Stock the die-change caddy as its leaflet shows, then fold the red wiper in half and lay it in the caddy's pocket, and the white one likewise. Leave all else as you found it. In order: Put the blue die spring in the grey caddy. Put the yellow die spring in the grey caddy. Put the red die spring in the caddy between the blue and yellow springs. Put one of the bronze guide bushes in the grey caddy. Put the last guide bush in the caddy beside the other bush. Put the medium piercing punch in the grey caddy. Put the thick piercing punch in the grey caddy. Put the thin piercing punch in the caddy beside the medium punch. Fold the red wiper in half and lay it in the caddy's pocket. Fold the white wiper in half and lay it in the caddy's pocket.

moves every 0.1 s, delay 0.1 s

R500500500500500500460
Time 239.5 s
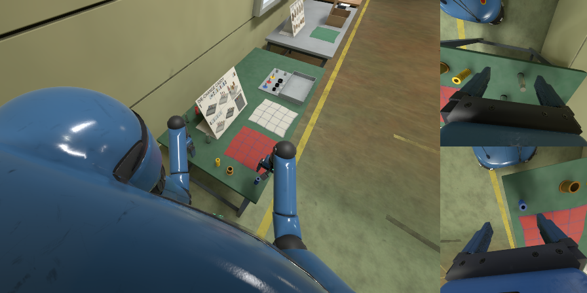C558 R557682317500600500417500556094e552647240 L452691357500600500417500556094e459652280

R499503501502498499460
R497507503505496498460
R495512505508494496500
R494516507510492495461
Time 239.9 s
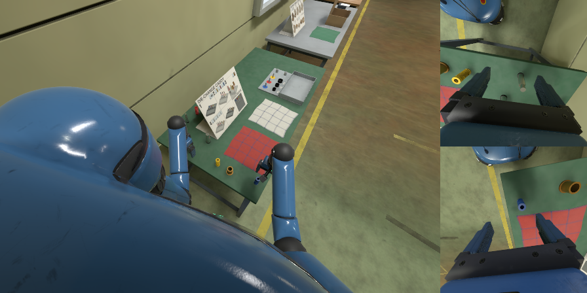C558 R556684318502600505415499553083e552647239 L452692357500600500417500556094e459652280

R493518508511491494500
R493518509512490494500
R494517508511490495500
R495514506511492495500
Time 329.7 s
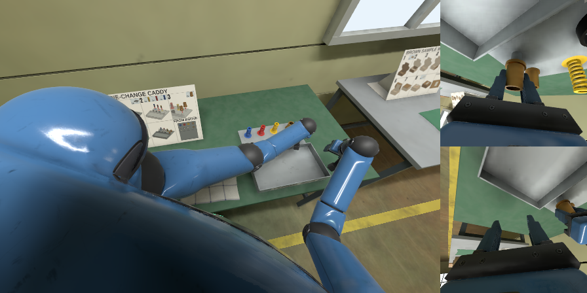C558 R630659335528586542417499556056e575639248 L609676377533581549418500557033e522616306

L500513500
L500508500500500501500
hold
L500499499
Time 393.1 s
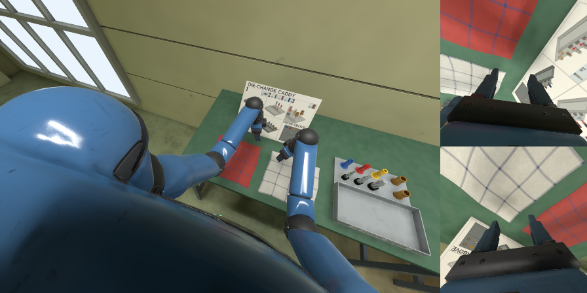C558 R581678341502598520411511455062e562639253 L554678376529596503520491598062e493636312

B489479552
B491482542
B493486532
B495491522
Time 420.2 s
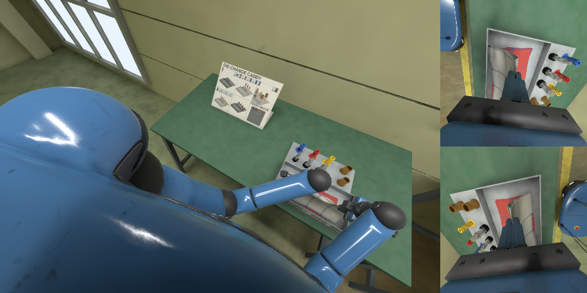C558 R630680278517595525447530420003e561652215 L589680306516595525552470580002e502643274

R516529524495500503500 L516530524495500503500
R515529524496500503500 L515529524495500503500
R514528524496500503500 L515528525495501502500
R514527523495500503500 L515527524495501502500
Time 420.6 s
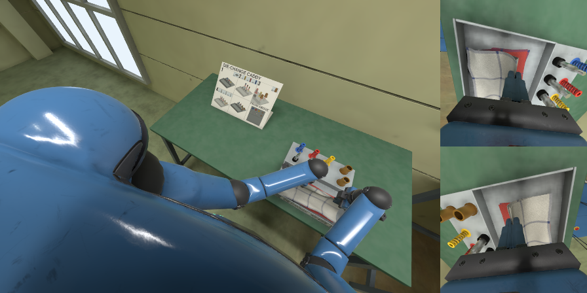C558 R637694289512598518446521418003e570649225 L595693316511598518554479582002e511636282

R513523520496500502500 L513524521496500502500
R511519517497500502500 L512519518497500502500
R507514511498500501500 L508513512498500501500
R503506505 L503505505
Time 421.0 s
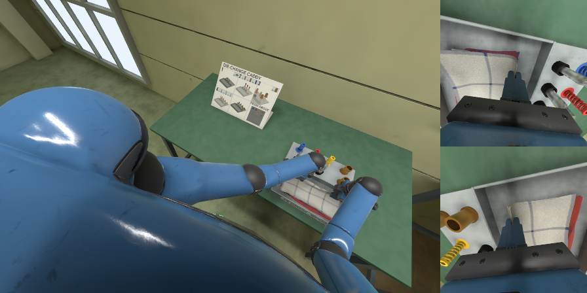C558 R642704297508599512445514417003e579644234 L601703325508599512554486583002e523624290

hold
hold
hold
L500501500
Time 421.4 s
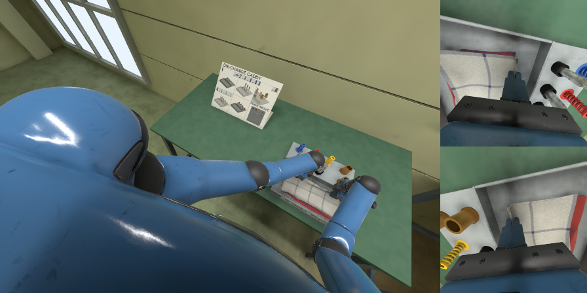C558 R643704298508599512445514417003e581643236 L602704326508599512554486583003e526620292

hold
R501501500
hold
hold
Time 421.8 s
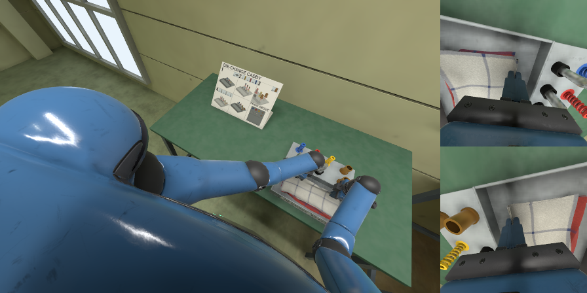C558 R643704298508599512445514417003e580643236 L601704326508599512554486583003e526620292

R500499500500500500519 L500499500500500500519
L500498500
R501499500
R500498500 L500499500
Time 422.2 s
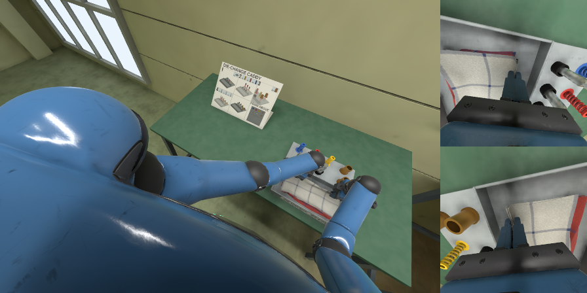C558 R643704298508599512445514417014e581642236 L601704326508599512554486583003e526621292

R500497500 L500498500
R500497500 L500496500
R500493500 L500491500
R500487500 L500486501
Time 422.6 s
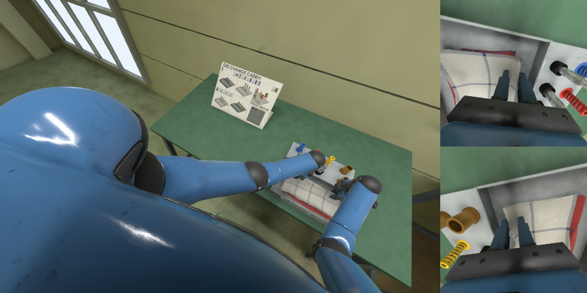C558 R643703298508599511445514417022e581642236 L601702326508599512554486583022e525621292

R500481500 L500480501
R500475500 L499475499
R497467496 L497467495
R494462490500500500540 L493462490500500500540
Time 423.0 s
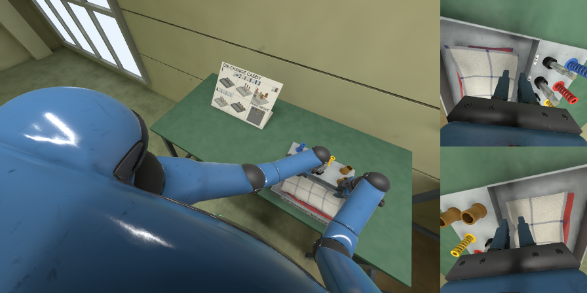C558 R643694298508599512446514417022e581642236 L601693325508599512554486583022e523624291

R490463481502500499540 L486463482502500499540
R486466472504500498540 L478468474505500498540
R482472464506500496540 L473473469507500496540
R481477460508500495540 L471478467508500495540
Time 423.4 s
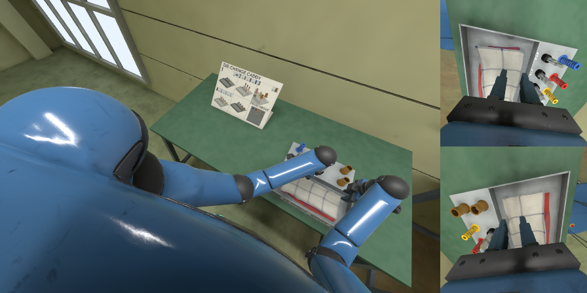C558 R638678289511598516446519418034e576646230 L594678317511598516554480582037e514633285

R481480458508500495540 L470480466508500495540
R481481459508500495538 L470481467508500495535
R482481460508500495500 L471481468508500495500
R483481461508500495500 L472482469508500496500
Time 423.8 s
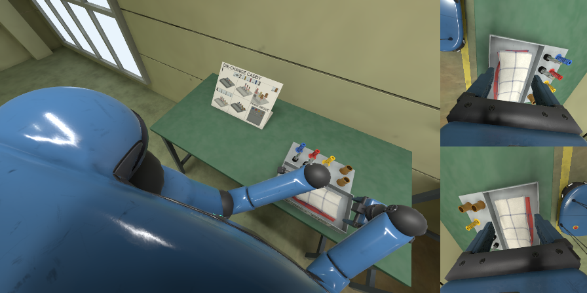C558 R630669271519594528448534422092e563652216 L581668303519594528552466578087e499644275

R485484467506500496500 L477485474507500497500
R488489476504500497500 L483489480505500497500
R494494488502500499500 L491494490
R499499497501500500500
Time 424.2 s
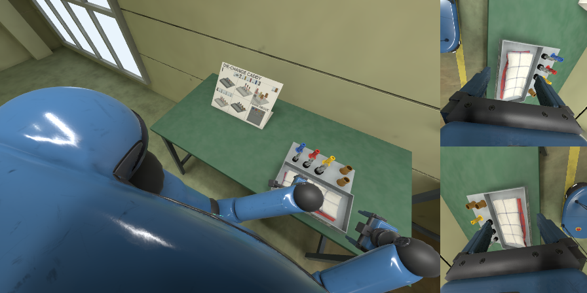C558 R624662259524590536450544425094e551653207 L572662293525590536550456575094e489649269

hold
hold
L500500499
hold
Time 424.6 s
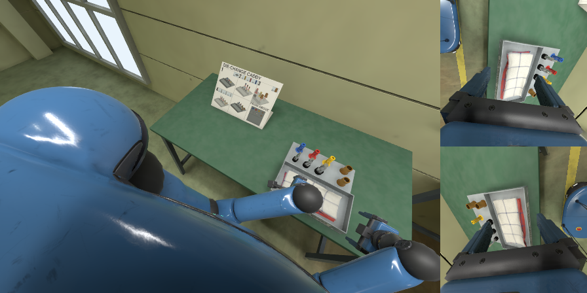C558 R624663258524590537450544425094e549653206 L572662292524590536550457575094e488649268

R499498499
R499498499
hold
hold
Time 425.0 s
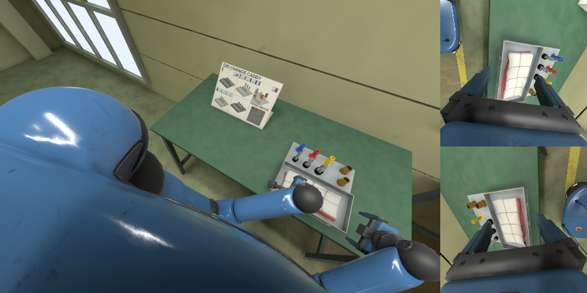C558 R624662258524590537450544425094e550653207 L572662292524590536550456575094e488649268

hold
hold
hold
hold
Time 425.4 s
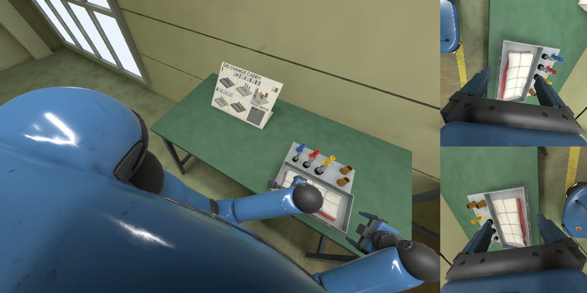C558 R624662258524590537450544425094e550653206 L572662292524590536550456575094e488649268

hold
hold
hold
hold
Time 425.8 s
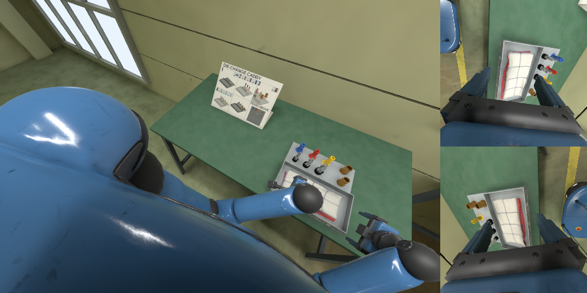C558 R624662258524590537450544425094e550653206 L572662292524590536550457575094e488649268

done
